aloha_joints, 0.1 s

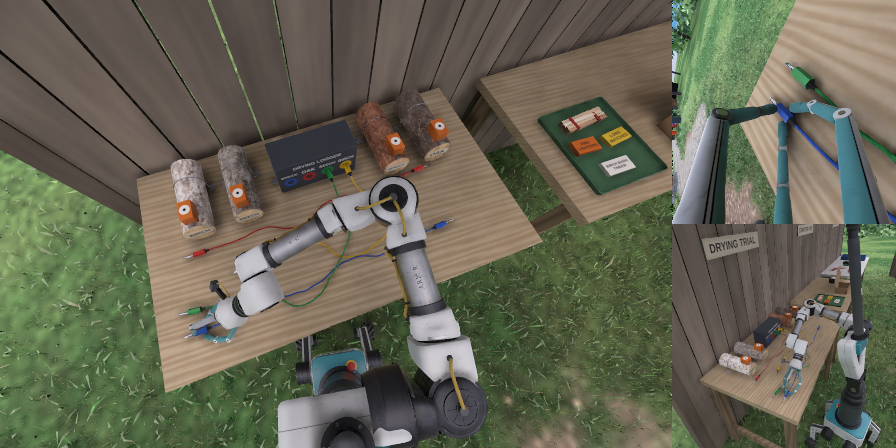R joints 114 0 -104 109 -93 24 12, 295 361 15, -16 75 -64, 13 -62 -77, 23, tips 0 -18 200, 16 7 199, -16 7 199. Torso joints 178. Base. Camera 239 -11 848, 35 -5 -93, -15 -99 0
[1.995, 0.001, -1.809, 1.905, -1.631, 0.416, 0.204, 0.13, 0.000, -0.018, 0.200, 0.016, 0.007, 0.199, -0.016, 0.007, 0.199, 0.178, 0.000, 0.000, 0.000]

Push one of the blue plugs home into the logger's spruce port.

[1.992, -0.002, -1.813, 1.903, -1.637, 0.415, 0.206, 0.09, 0.000, -0.012, 0.199, 0.011, 0.007, 0.199, -0.011, 0.007, 0.199, 0.178, 0.000, 0.000, 0.000]
